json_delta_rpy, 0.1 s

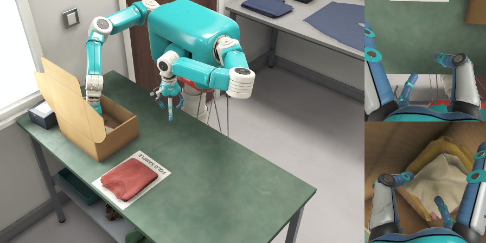R 607 -17 76, 32 8 -94, -94 -8 -33, 57, tips 0 -36 123, 95 0 110, 0 35 123, -95 0 109. L 357 242 210, 1 0 -100, 77 -64 1, 45, tips 0 29 123, 96 0 109, 0 -29 123, -94 0 111. Base. Camera 1192 1290 1257, -50 -58 -64, -74 67 -3

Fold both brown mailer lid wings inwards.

{"right": {"position": {"x": -0.1, "y": -0.2, "z": 0.9}}}
